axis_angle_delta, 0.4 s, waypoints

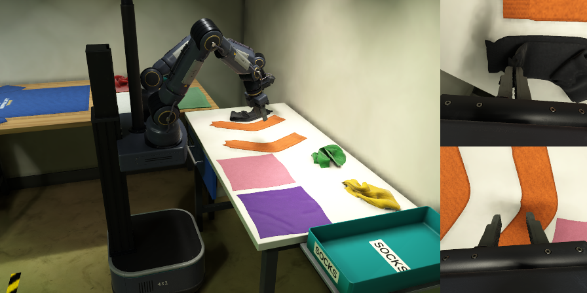R 505 -140 932, 33 9 -94, 25 -97 0, 39. L 642 210 874, 13 5 -99, -92 -37 -14, 4. Base. Camera -124 -1621 1568, 25 86 -44, 96 -28 1

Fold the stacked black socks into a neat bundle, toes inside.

right position: 0.0 0.0 0.0
left position: -0.2 -0.1 0.2; rotation: 0.17 -0.77 -0.62 0.8; gripper: 0.0
base: 0.0 0.0 0.0
